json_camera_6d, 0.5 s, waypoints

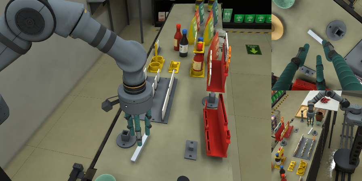R 14 151 721, 8 80 60, -85 -26 46, 44. Base. Camera 649, -9 -80 -60
{"arm": {"position": [0.014, 0.151, 0.721], "rotation": [-0.525, 0.543, -0.655, -0.847, -0.260, 0.463], "gripper": 0.044}, "base": [0.000, 0.000, 0.000]}

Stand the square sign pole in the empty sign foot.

{"arm": {"position": [0.021, 0.214, 0.773], "rotation": [-0.415, 0.573, -0.706, -0.906, -0.188, 0.380], "gripper": 0.044}, "base": [0.000, 0.000, 0.000]}
